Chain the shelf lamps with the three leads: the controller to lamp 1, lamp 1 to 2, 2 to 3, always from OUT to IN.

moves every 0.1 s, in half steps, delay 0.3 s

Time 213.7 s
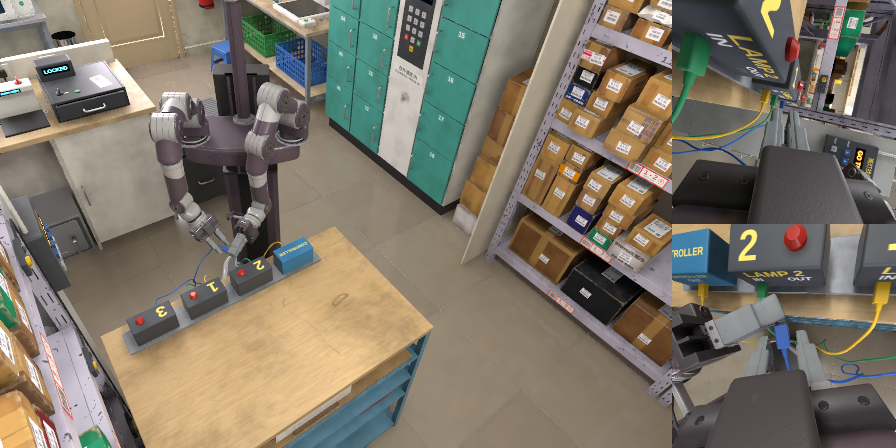C544 R420810532554583486440526424030e388693549 L426809526463525411483403480007e451727584

hold
hold
R500498502500500500470
hold
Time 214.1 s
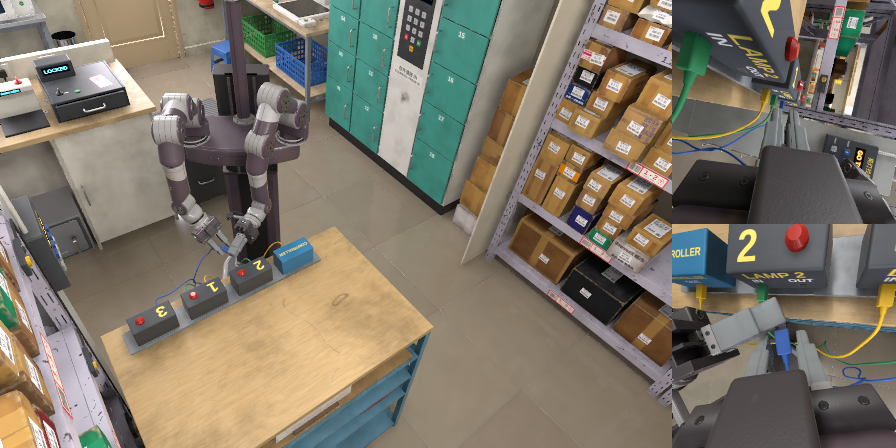C544 R420810532554583486440526424030e388694549 L426809526462525411483403480007e451727584

hold
hold
hold
hold
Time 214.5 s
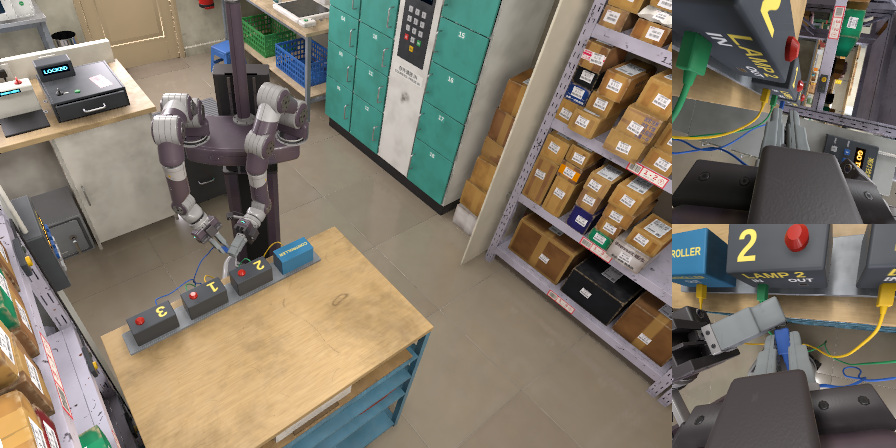C544 R420810532554583486440526424015e388694549 L426809526462525411483403480007e451727584

L502498502500500500533
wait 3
L504496511
L511492527e498492498
Re500500500 L516488540e496488497
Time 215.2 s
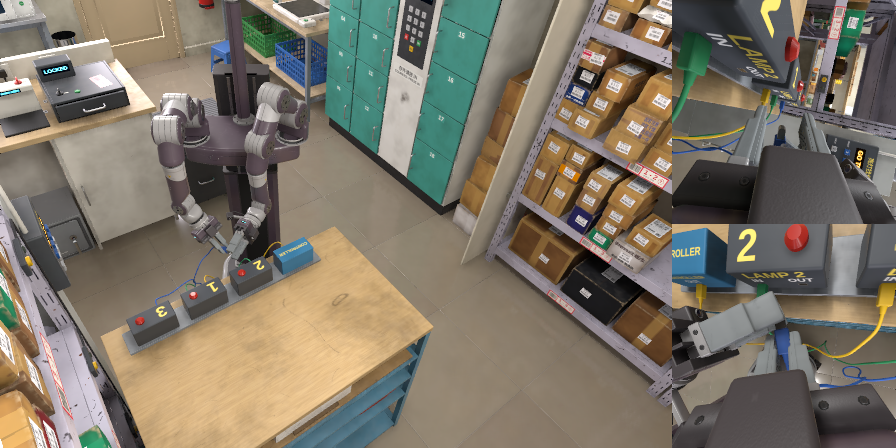C544 R420810532554583486440526424015e388694549 L427809526463525411483403480040e451726584

Re499500504 L519484545e498488502
R502504502497504504500e499502506 L526480544e502484498
R505514497493510507500 L533468539500500498500
R507524495490514510500 L542456525503500495500
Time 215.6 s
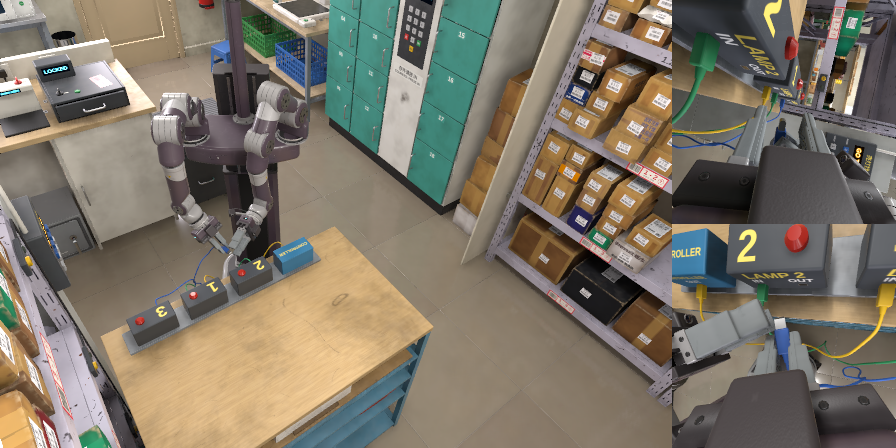C544 R420811532554583486440526424015e388694549 L429807533463525411483404480040e451724584

R507530493489518514500 L552446505508498489500
R507534493487522516500 L557440491511498486500
R506538493484524517500 L556440487511498484500
R504536493484522517500 L549448490511498484500
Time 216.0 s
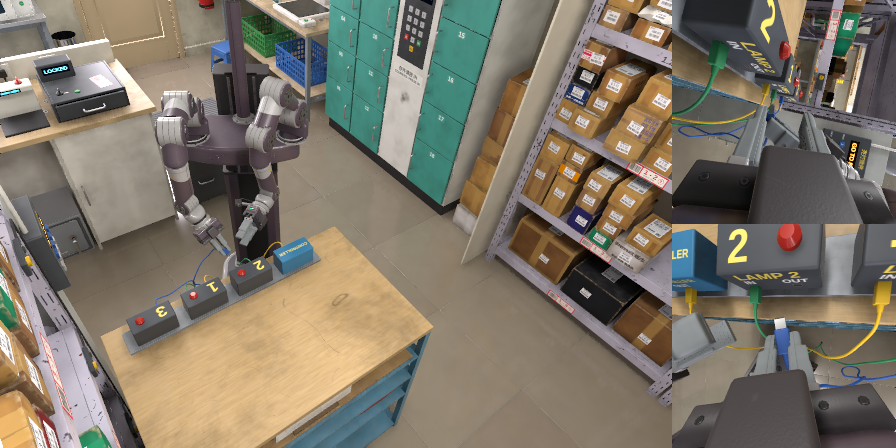C544 R421814531548585478434519428015e393697551 L436800538463528411480405478040e456714583

R503530495487520516500 L537460491509500486500
R503520496491514513500 L524474495506500489500
R500508500 L511486498503500495500
hold
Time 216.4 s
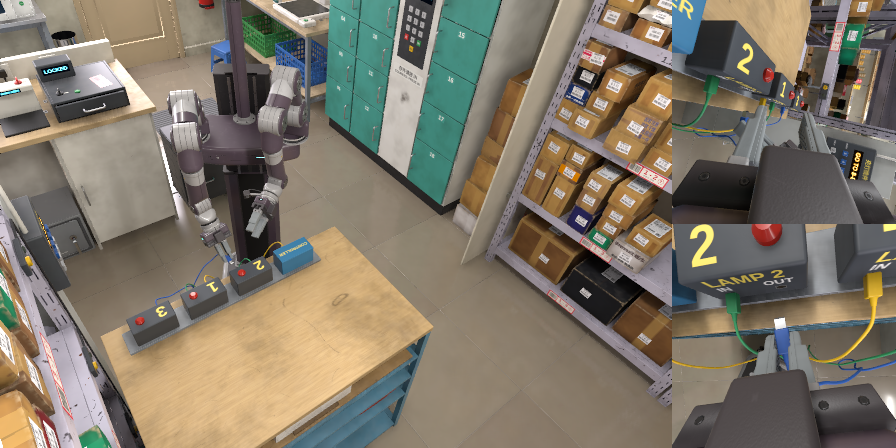C544 R422822529534586463422505438015e403704553 L447789536468540414470410469040e466697583

hold
hold
hold
hold
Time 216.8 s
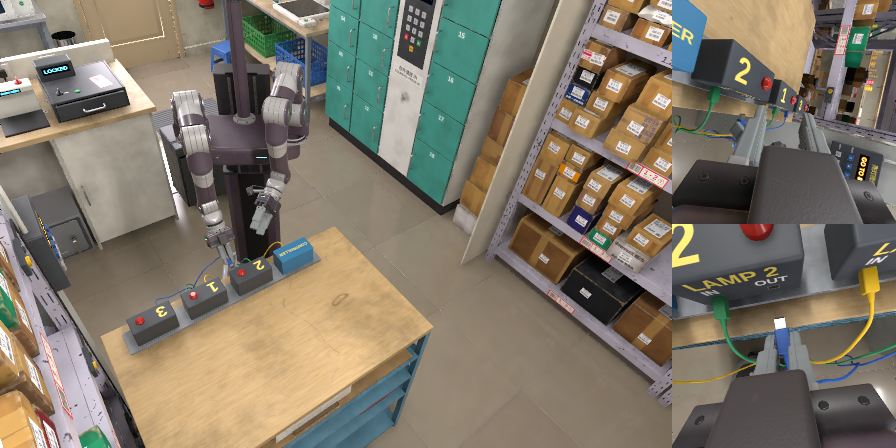C544 R423824529529587459419500442015e405705554 L450787535469543415467412467040e467694584

L498500500
hold
hold
hold
R510508490498502500500
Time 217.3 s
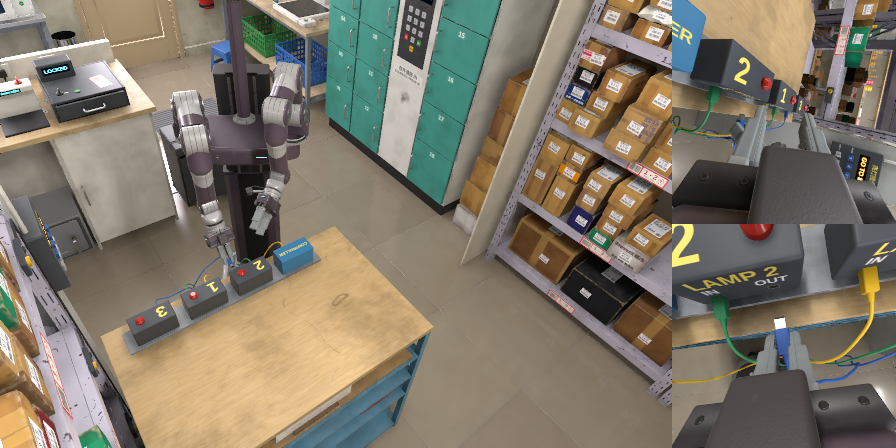C544 R423824529529587459419500442015e405705554 L449787535470543415467411467040e467694584

R523514476496502497500
R526514473
R522508474
R517502479498500500500
R513500484
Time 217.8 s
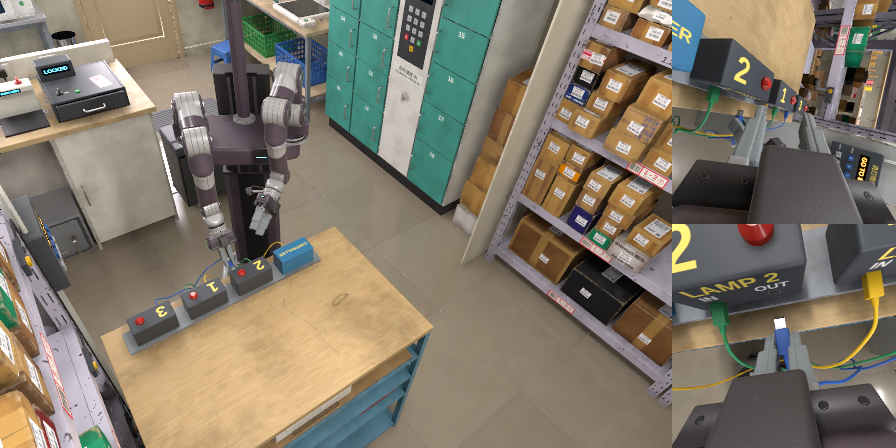C544 R426826525530586458418500442015e408708554 L449787535470543415467411467040e467694584

R511498484
R511498486
hold
hold
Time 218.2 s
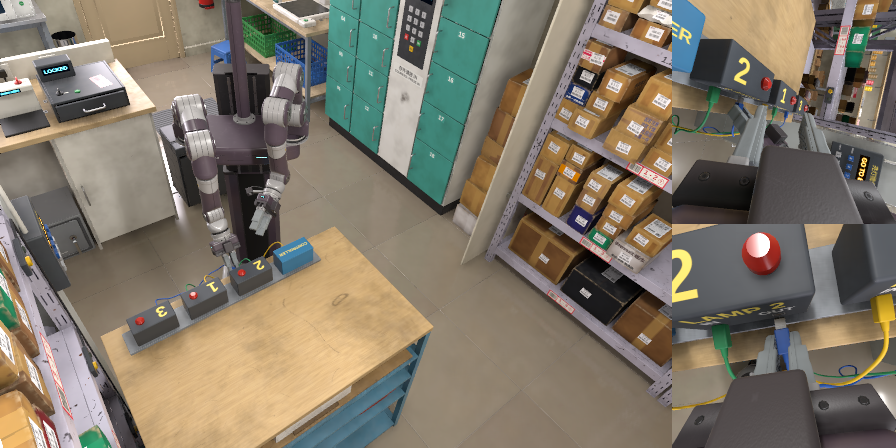C544 R429827521530586458418500442015e409709554 L449787535470543415467411467040e467694584

hold
R506498491
R511496484
R516496481
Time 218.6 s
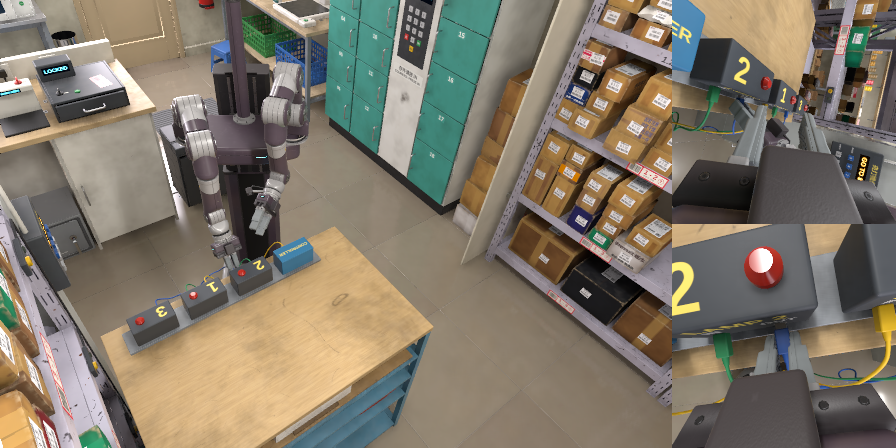C544 R430827520530586458418500442015e409709554 L449787535470543415467411467040e467694584

R519496475
hold
hold
hold
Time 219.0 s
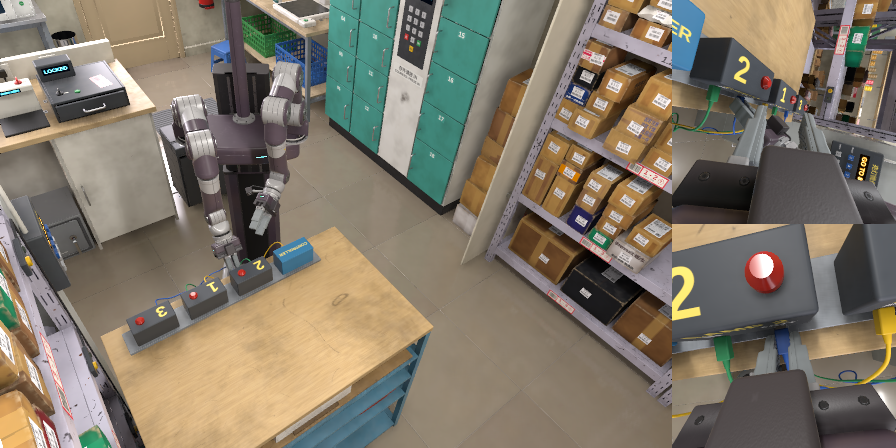C544 R431827518529586459418500443015e410710554 L449787535470543415467411468040e467694584

R506498491
R500498500
R500496502
hold
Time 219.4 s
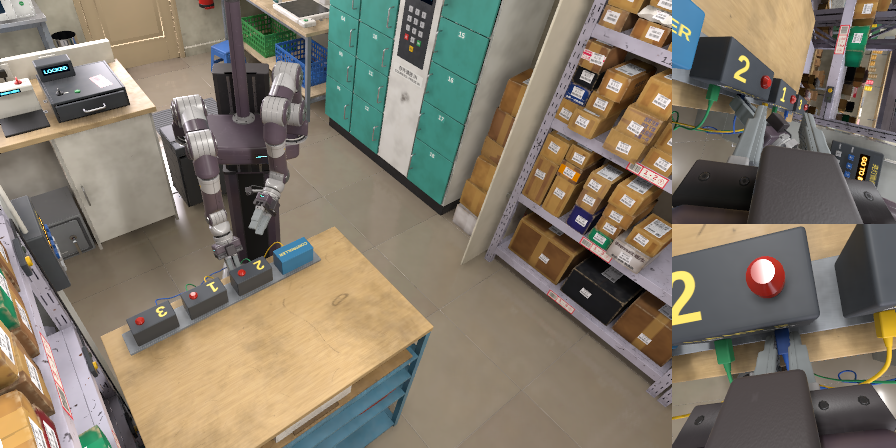C544 R431827518529586459418500443015e410710554 L449787535470543415467411468040e467694584

hold
hold
R500496500498500498535
hold
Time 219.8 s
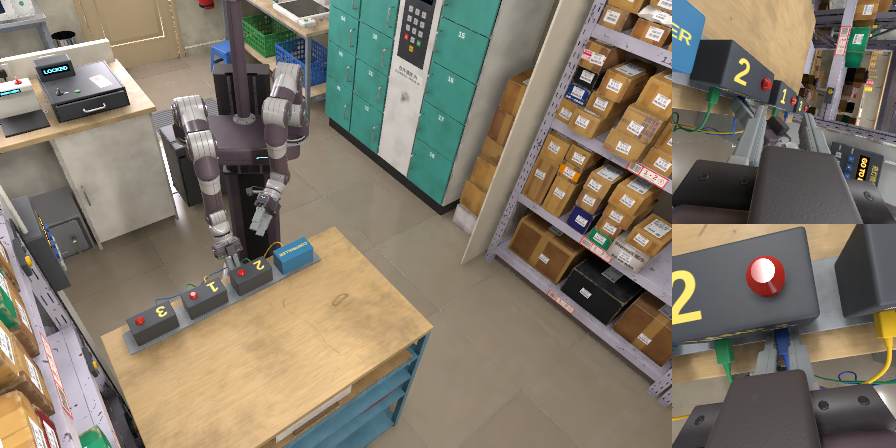C544 R431827518529586458418500442015e410709553 L449787535470543415467411467040e467694584

hold
hold
R494486509
R485462522
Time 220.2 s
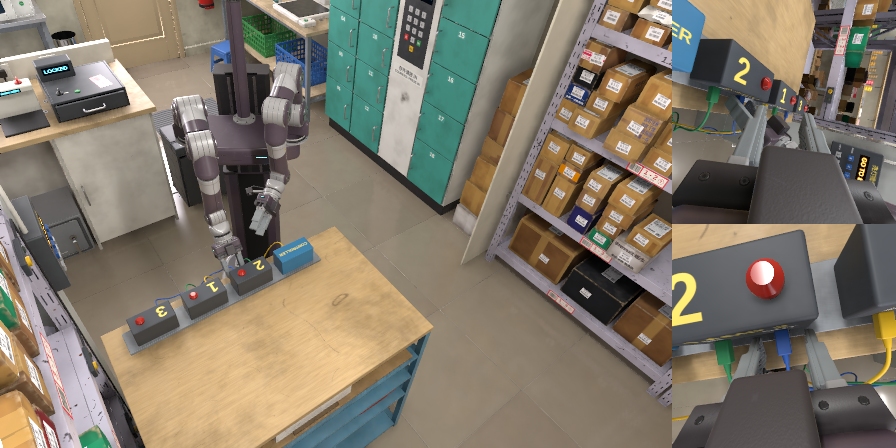C544 R431827518530585458418500443050e410709553 L449787535470543415467411467040e467694584

R479436534
R473416541
R470404545
R468398549502500502500
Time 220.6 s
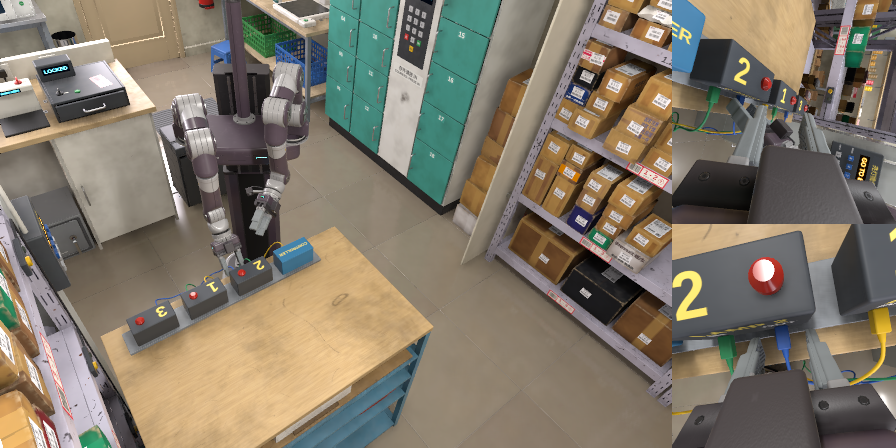C544 R429822521530585457418500443050e408702555 L449787535470543415467411467040e467694584

R466396548
R466396548500500502500
R469406543498500500500
R476422536498500500500
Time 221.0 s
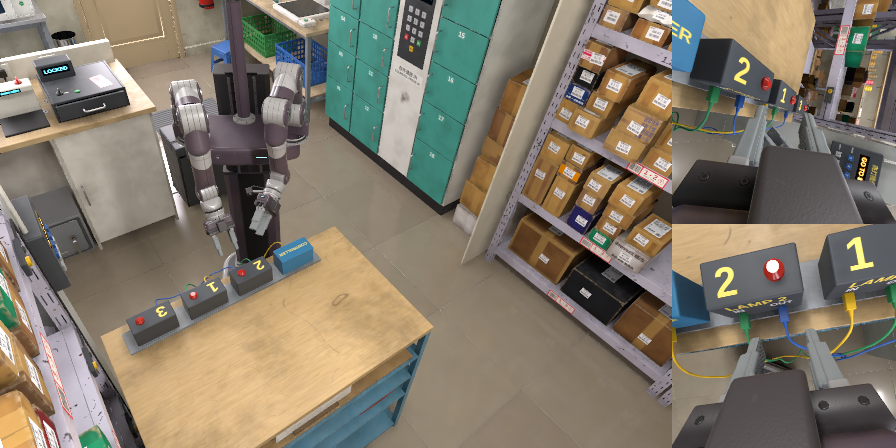C544 R423802530529586457418500443050e402681564 L449787535469543415467411468040e467694584

R485448525498500500500
R494476511
hold
hold
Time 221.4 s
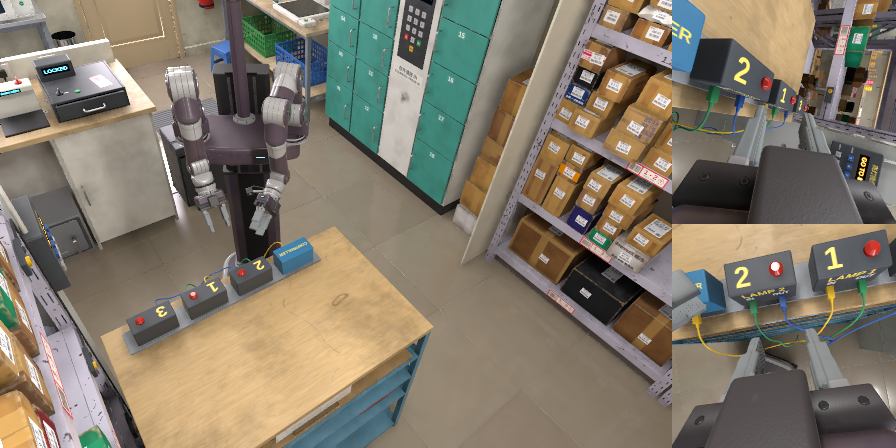C544 R417784538529585456418499443050e396666575 L449787535469543415467411468040e467694583

hold
R499498504
hold
hold
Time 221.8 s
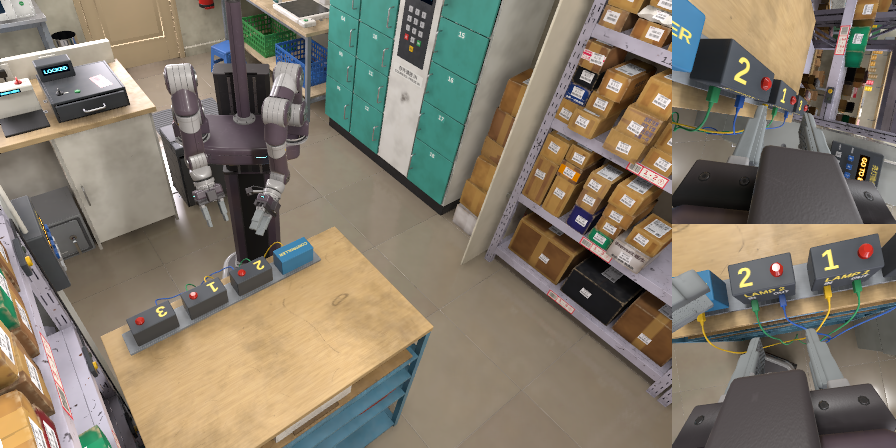C544 R416782538529585456418499443050e396665575 L449787535470543415467411467040e467694584

hold
hold
hold
hold
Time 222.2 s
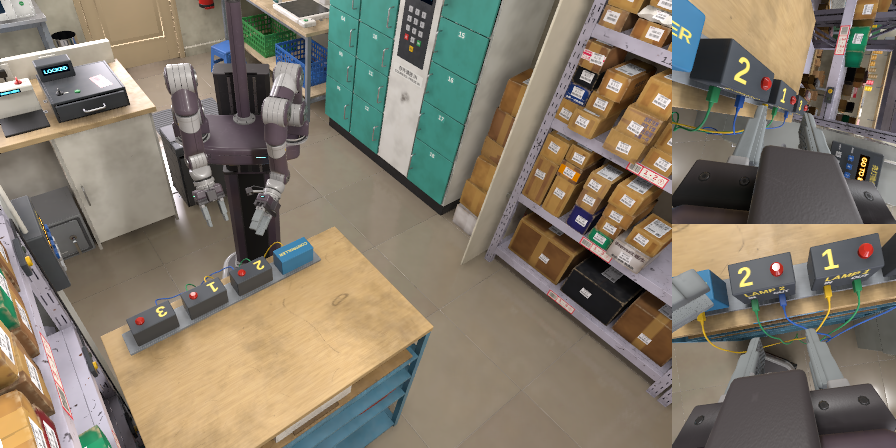C544 R416782539529585456418499443050e396665575 L449787535470543415467411467040e467694584

hold
hold
hold
hold
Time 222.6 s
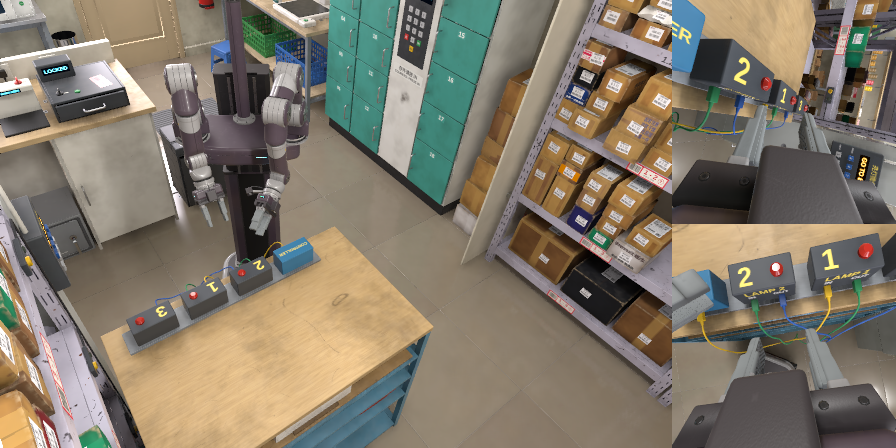C544 R416782539529585456418499443050e396665575 L449787535470543415467411467040e467694584

hold
hold
hold
hold
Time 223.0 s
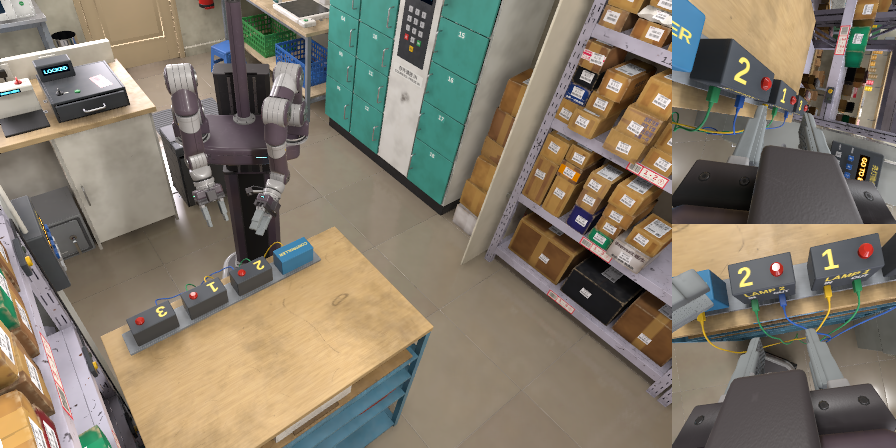C544 R416782539529585456418499443050e396665575 L449787535470543415467411467040e467694584

done
